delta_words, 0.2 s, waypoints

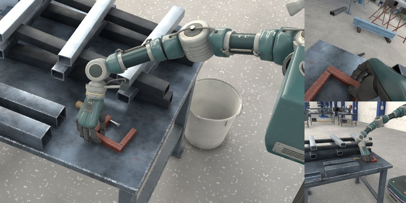R -65 1243 995, 24 97 -7, -45 5 -89, 14, tips 16 31 124, 23 60 125, 3 60 125, -12 59 122, -27 57 109. Camera 1923, 6 73 68, 100 -9 0

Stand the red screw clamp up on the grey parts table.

R left 6 up 19 near 7 tipaway 2 cw 1 tipleft 1 close 14t504541478i497476489m501487494r501494498l500500500
